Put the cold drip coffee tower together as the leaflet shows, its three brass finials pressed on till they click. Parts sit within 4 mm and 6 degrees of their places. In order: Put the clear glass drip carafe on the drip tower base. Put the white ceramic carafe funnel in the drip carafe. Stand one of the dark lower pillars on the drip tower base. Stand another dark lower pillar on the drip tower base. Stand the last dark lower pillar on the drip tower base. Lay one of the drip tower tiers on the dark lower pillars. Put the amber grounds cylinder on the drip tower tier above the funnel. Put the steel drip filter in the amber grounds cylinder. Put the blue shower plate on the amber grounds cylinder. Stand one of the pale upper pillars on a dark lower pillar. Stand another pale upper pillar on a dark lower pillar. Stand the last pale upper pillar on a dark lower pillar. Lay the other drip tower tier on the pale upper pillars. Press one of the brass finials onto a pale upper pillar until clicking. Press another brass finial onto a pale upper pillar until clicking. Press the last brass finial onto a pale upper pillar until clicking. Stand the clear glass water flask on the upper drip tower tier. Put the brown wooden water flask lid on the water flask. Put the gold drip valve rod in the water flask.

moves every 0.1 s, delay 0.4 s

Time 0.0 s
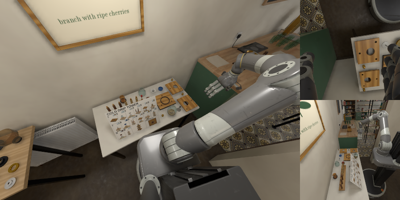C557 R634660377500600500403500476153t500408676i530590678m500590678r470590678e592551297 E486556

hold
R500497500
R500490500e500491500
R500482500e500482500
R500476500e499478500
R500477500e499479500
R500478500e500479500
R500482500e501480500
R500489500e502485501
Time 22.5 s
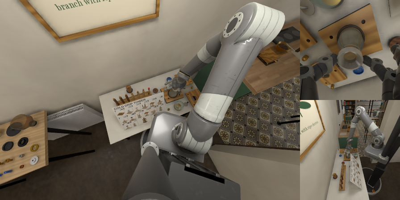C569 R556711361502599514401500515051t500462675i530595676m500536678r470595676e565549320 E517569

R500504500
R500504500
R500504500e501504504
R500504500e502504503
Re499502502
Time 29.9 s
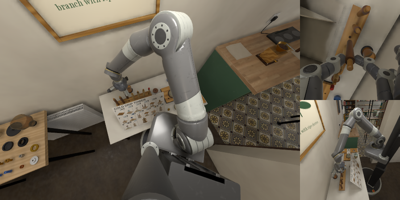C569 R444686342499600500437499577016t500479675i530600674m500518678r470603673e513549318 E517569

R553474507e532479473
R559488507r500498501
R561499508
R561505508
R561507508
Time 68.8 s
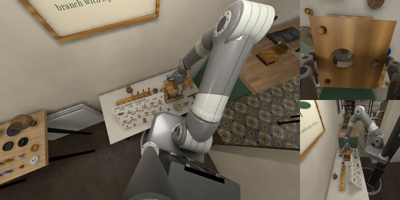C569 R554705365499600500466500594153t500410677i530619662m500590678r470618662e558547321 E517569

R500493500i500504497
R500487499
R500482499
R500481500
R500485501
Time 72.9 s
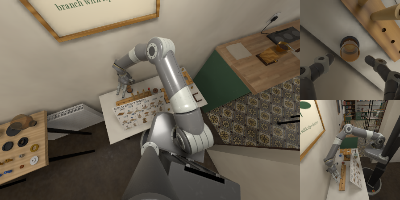C569 R442718372501600499455500411068t500453676i530625657m500544678r470625657e507584338 E517569

hold
R500506500
R500512500
R500515500
R500515500
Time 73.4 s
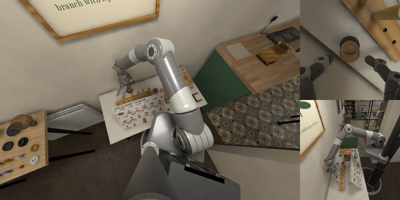C569 R441719372500600500455500411068t500453676i530625657m500544678r470625657e507584338 E517569

R500513500
R500510500
R500505500
hold
R501500500
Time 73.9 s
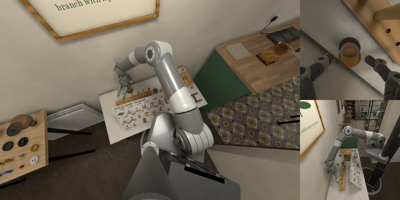C569 R441725372500600500455500411068t500453676i530625657m500544678r470625657e506588339 E517569

hold
hold
hold
Rt500508500m500491500
Rt500512500m500488500
Rt500512500m500488500
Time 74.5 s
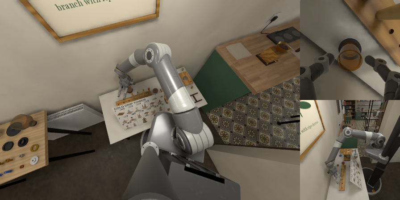C569 R441728372500600500455500411068t500453676i530625657m500544678r470625657e505590339 E517569

Rt500510500m500495500
Rt500502500m500496499
Rt500506498i500495504m500487496r500496503
Rt500510497i500493506m500479494r500493506
Rt500513496i500493506m500478493r500493506
R500495500t500514497i500492506m500478494r500492506
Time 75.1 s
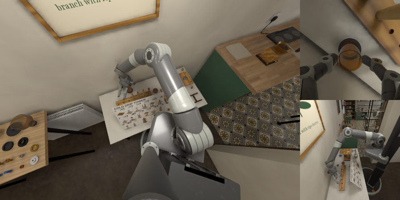C569 R441728372500600500455500411050t500463676i530625657m500535679r470625657e505590339 E517569

R500487500i500492506r500492506
R502474500i500492506r500492506
R505461499i500492505r500492505
R511451499i500492505r500492505
R518446498i500493504r500492505
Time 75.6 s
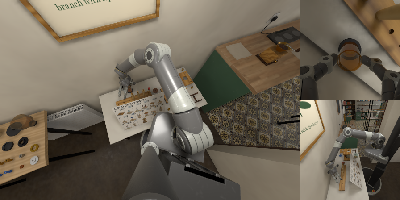C569 R442727372500600500455500411047t500463676i530616664m500533678r470617664e505590339 E517569

R528447497i500493504r500492504
R537452496
R545459496i500496502
R551466496i500497501r500496502
R555474495e542471485
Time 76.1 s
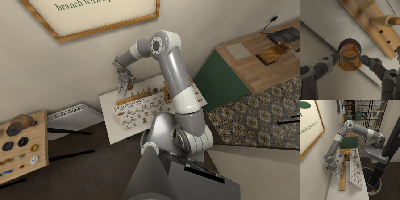C569 R446705372500600501455501411047t500463676i530604672m500533678r470605672e513573335 E517569

R558480495i500497501
R560483494
R560484494
R559484494
R560485495
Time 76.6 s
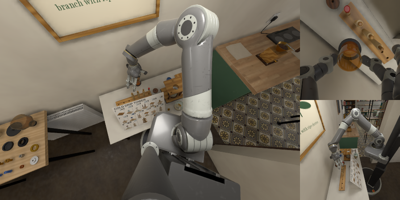C569 R471685369500600501455501411047t500463676i530598675m500533678r470596676e534552326 E517569

R560485495
R559484494
R559485494
R559487494
R560493495
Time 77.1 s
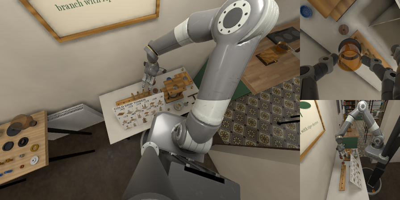C569 R504676366500600501455501411047t500463676i530596676m500533678r470595676e554539313 E517569

R560500495
R553512495
R541526496
R525530498
R511525500
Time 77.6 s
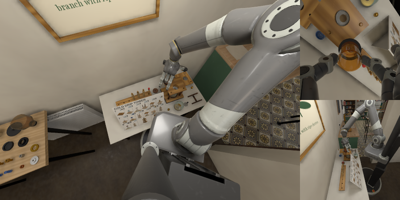C569 R537669363500600501455500411047t500463676i530596676m500533678r470595676e567532297 E517569

R503515500
R500506499
hold
R500499500
hold
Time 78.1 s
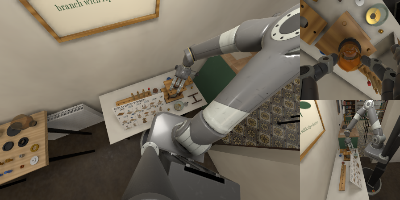C569 R555681361499600500455500411047t500463676i530596676m500533678r470595676e577537299 E517569

hold
hold
R500501500
R499503500
R499504500
R500504500
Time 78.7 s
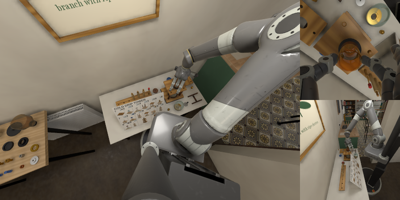C569 R556682361500600500455500411047t500463676i530596676m500533678r470595676e577538301 E517569

R500504500
R500505500
R500505500
R500504500
R500504500
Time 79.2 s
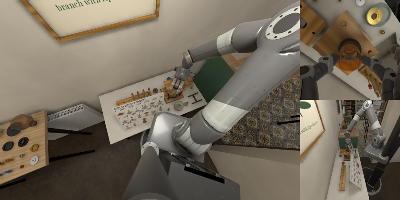C569 R556684361500600500455500411047t500463676i530596676m500533678r470595676e577538302 E517569

R500504500
R500504500
R500504500
R500505500
R500504500
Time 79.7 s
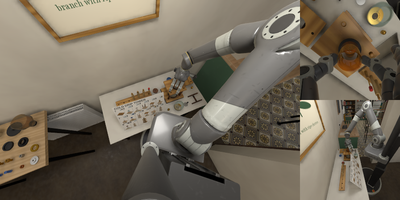C569 R556687361500600500455500411047t500463676i530596676m500533678r470595676e577540304 E517569

R500502500
hold
hold
Rt500511497i500499500m500484496
R500500500t500504499m500494499
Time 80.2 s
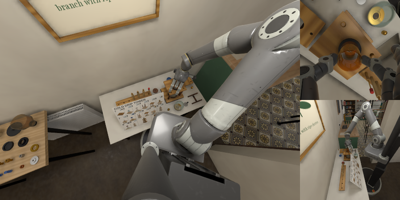C569 R556689361500600500455500411047t500463676i530596676m500533678r470595676e577541306 E517569

Rt500499500i500501500m500501500
Rt500498500i500501500m500502500
Rt500497500m500503500
R500499500t500496500m500503500
R500494500t500491500i500514492m500508500r500514492
R501488499t500493500i500519489r500517491
R505482495500499500500i500519488r500516490
R513481489500497500500i500514490r500515489
R526492479500494500500i500510492r500512490
R537506469500491500500i500507494r500510492
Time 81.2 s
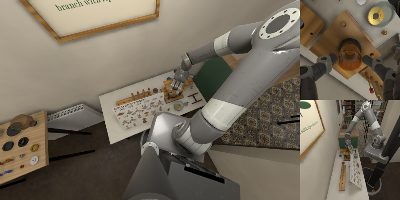C569 R556688361500600500455500411059t500458676i530599674m500539678r470598675e577541305 E517569

R541517465500490500500
R540523466500489500500i500502498
R536530469499488500500
R532537473499489500500
R526545479500489500500i500501500
